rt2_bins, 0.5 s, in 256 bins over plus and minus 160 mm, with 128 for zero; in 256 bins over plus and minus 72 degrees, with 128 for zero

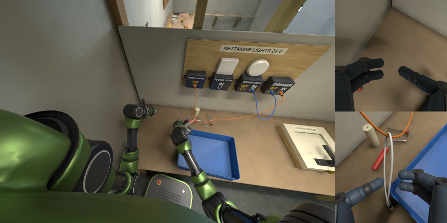R 527 5 137, 58 -37 -72, -60 -80 -7, 24, tips 0 -21 129, 12 20 131, -12 20 131. L 478 289 230, 33 30 -89, 60 -80 -4, 24, tips 0 21 130, 12 -20 131, -12 -20 131. Base. Camera 101 22 884, 56 17 -81, 29 -96 0

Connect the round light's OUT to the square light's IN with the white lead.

0 131 127 125 128 128 128 206 128 128 128 128 128 128 128 128 128 128 128 128 128 128 128 206 128 128 128 128 128 128 128 128 128 128 128 128
